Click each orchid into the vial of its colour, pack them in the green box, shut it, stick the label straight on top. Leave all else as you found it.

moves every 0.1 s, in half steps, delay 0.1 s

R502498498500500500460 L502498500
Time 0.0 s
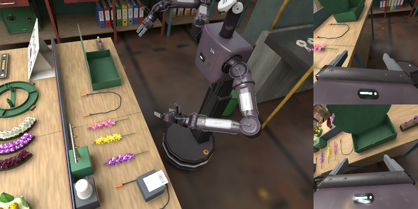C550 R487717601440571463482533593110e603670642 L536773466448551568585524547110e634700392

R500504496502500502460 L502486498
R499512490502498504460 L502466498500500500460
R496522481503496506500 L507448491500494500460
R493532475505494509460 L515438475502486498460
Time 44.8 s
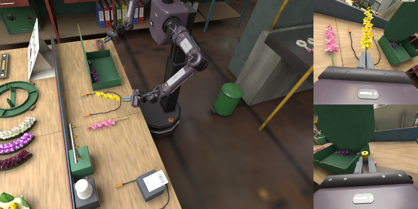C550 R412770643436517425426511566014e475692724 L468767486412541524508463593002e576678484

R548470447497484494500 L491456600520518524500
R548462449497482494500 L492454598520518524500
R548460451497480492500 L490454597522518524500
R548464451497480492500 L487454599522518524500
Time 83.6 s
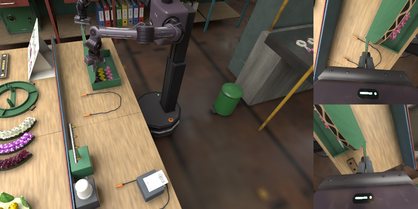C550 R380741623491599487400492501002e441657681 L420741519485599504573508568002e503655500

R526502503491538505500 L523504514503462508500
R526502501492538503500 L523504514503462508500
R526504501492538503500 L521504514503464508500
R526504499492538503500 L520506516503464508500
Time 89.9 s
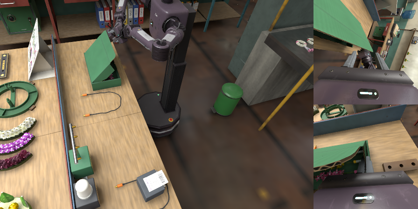C550 R410760621428564473469505595002e458680714 L441718588436554555459416535056e523668485

L475482503518474520500
L478486500518474522500
L478488496516476522500
L479488494514476522500e477536510
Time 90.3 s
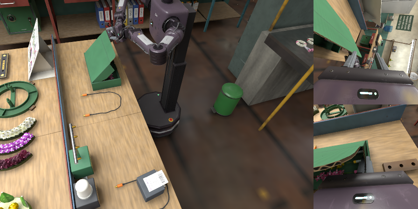C550 R410760621428564473470505595002e458680714 L435713589419535547468407515056e520675485

L479490494516474522500
L478496496516474522500
L483508494514476520500
L498528498506486517500
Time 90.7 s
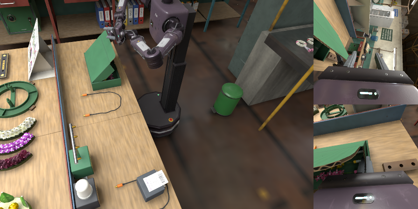C550 R410760621428564473470505595002e458681714 L429712588407517534482402499056e514685488

L514544503500496514500
L523540507496498516500
L527528507496498516500
L518518504497500510500
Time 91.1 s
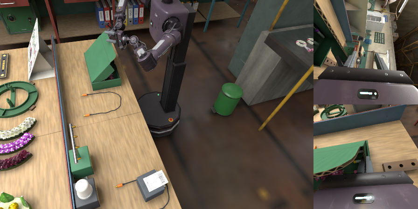C550 R410760621428564473470505595002e458681714 L431720588404506528493400497055e506697495

R502498500498502498524
hold
hold
hold
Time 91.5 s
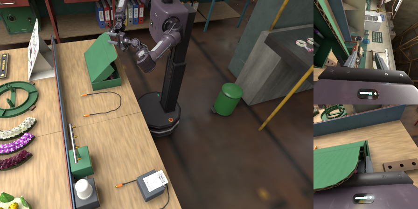C550 R410760621428564473470506595002e458681714 L433722589404502528497400499055e505701497

hold
R504500498
hold
hold
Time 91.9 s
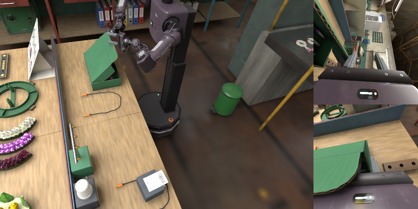C550 R410759621428564473470506595026e458681714 L433722589404503528497400499056e506701497

hold
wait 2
R502500498
R500500498
hold
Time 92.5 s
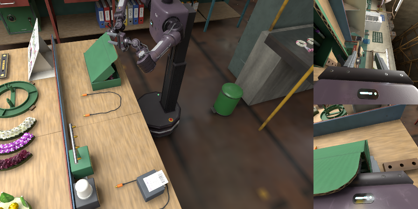C550 R410760621428565473470506595026e458681714 L433722589404503528497400498056e506701497

hold
hold
R519484508502498502500
R538470520502496500500
R553468532500490498500
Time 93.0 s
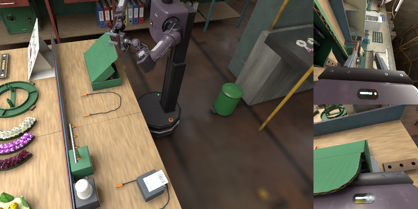C550 R411759621428564473470506595026e460681715 L433722589404503528496400498055e506701497

R558476536501480494500
R555494530499472492500
R544512521499466492500e588502540
R536520516499464490500e570498526
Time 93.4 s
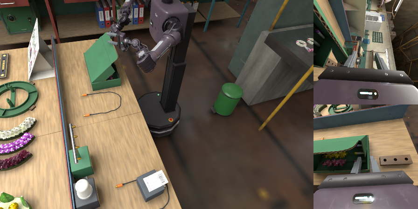C550 R423754629435567464457507590026e480682728 L433722589404503528497400499056e506701497

R532522518499464488500e555496516
R518522518499466488500e533498510
R498522516501466488500
R459518510503470488500
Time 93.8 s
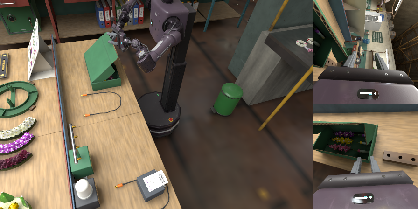C550 R429759633453572448435512575026e493681732 L433722589404503528497400499056e506700497

R425514506505476488500
R405508500507486491500
R400504495507494495500 L502500498
R400500493506498497500e414490457
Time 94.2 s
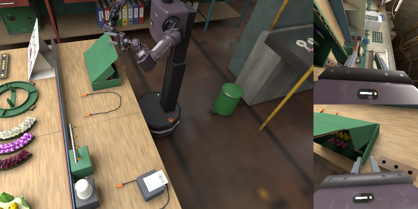C550 R414763635469577444424516563026e479681728 L433722589404503528497400498056e506700497

R398500495506498497500e417488449
R398500495506498497500e422488441
R398502491509500495500e421492433
R399500483509502495500e422492423 Le496496502
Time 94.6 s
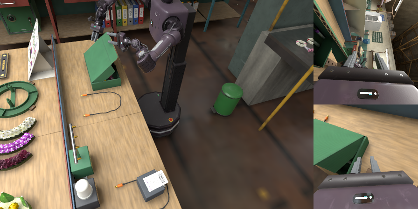C550 R390764634473580447423515562026e462678717 L432722589404503528497400498056e506700497

R404502474511504495540e423492411
R419506453513510495540
R439510433515516494540
R471510414517522492540
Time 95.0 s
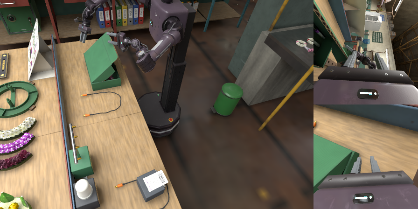C550 R369765627476585454426514565026e446677698 L432722589404503528497400498056e505700497

R502510404517524492540
R527510402517526494540
R540510408515526496540
R546510408515524496538
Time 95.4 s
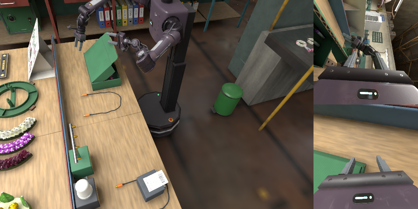C550 R367767607475592469439510579072e437677676 L432722589404503528497400498056e505700497

R548510409515524494500
R548510409513524493500
R545514414513524495500
R535532437510516497500
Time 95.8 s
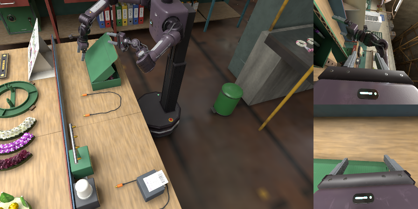C550 R377770586475595484456504590110e435679656 L432722589404503528497400498056e505700498

R526550465506510499500
R519552490
R516540504
R509520507
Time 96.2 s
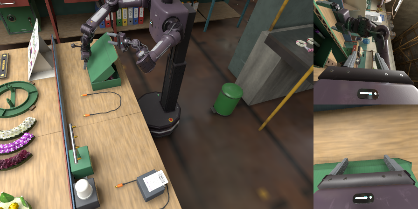C550 R383780576475596491464499593110e437685642 L433722588404503528497400498056e505700498

R506504505
hold
hold
hold
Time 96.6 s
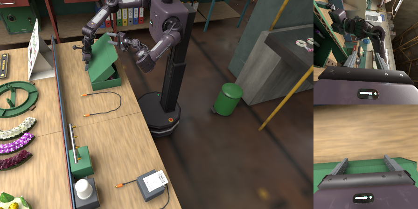C550 R384782577475596491464499593110e437687643 L433722588404503528497400498056e505700497

hold
R502498504
R499496506
hold
hold
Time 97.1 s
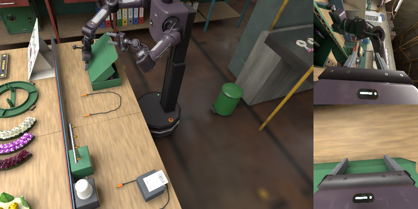C550 R384782578475596491464499593110e437687643 L433722588404503528497400498056e505700497

hold
L506500503497504506500
L510500501495510512500e520502486
L512502501492514517500e530512483
L514506501492516521500e526510485
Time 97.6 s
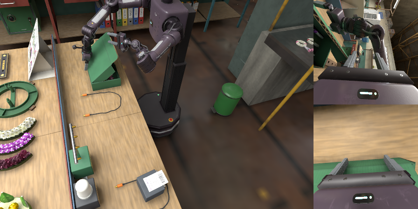C550 R384782578475596491464499593110e437687643 L433722589405499531501400500056e507700496

L514508501490516521500e524506486
L512508503488516521500e526508487
L512510503488516521500
L512512503487516523500
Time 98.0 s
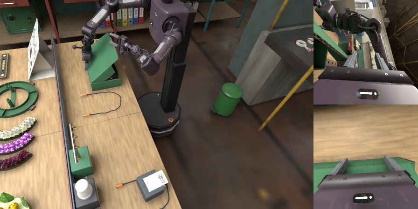C550 R384782578475596491464499593110e437687643 L436722590411487543517402507055e513703493

L512512503487514523500e513506495
L510514501486512523500e519514496
R506500501500498498500 L510518501485510525500e518520498
R506502501 L508520501485510525500e516520500
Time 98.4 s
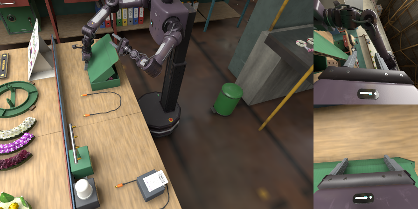C550 R383782578474596491465500594110e437687643 L439724591419478554534407513055e516704492

L506524499486508523500e508516503
L500526498488504521500
L496532498490502519500
R510504503 L492540495492500517500
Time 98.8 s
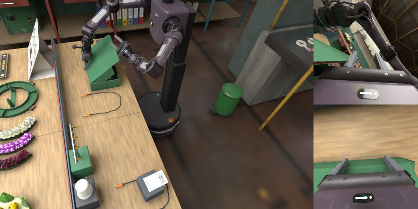C550 R383782577474596491466500594110e437687642 L442727592427470561550415518054e518708493

L477558489495496512500
L459572486500494502500
L454560481505490490500
L473528491512490483500
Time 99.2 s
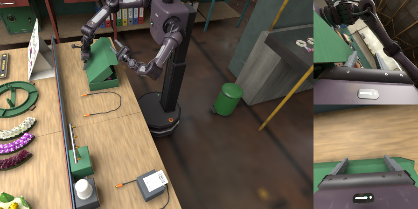C550 R382781577473596490467500594110e437687642 L440738591428467561555419521055e517714497

L488512497514490479500
L494506497513490477500
L492504497513490477500e500500500
L490506497513488475500
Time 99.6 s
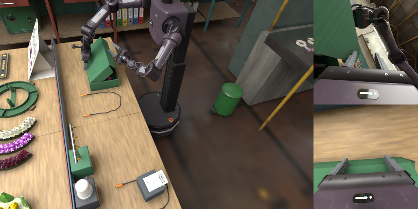C550 R382781577474596490466501594110e437687643 L436741590420473553541410515055e518718498

L490508497513488475500
L490508497513490475500
L490510497511490473500
L492514497509490473500
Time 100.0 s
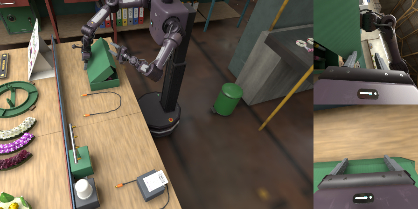C550 R383781577475596490466501594110e437687643 L435742589412482545524403508055e519718498

L492516497509492473500
L490516497509492473500
L490514497509492473500e494490497
L492516497509492473500e492490497
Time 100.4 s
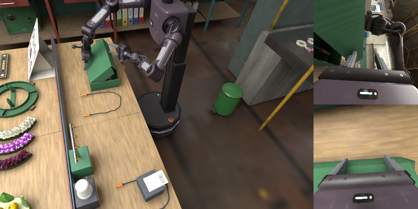C550 R383781577475596490466501594110e437687643 L434744589408497539503400501055e520718497

L492516497509490473500e494492497
L492514497509490473500
L492514497509492473500
L492518497509494473500
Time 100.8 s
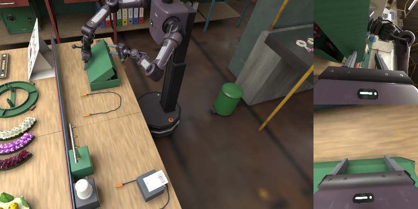C550 R383781577475596490465501594110e437687643 L433747589407514534483402493056e519716496

L492520499509496473500
L492520499509496473500
L490520497509496473500
L490522497507498473500
